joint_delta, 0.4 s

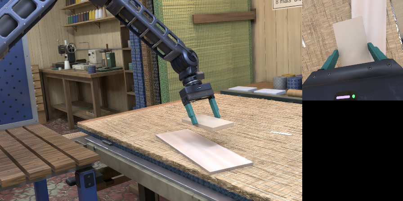R joints -98 46 -21 94 -20 42 103, 330 693 130, 47 -3 -88, -8 -100 -1, 89. Camera 1257 -129 435, -83 53 -18, 55 83 -9

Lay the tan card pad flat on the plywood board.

R494498472572520478568487
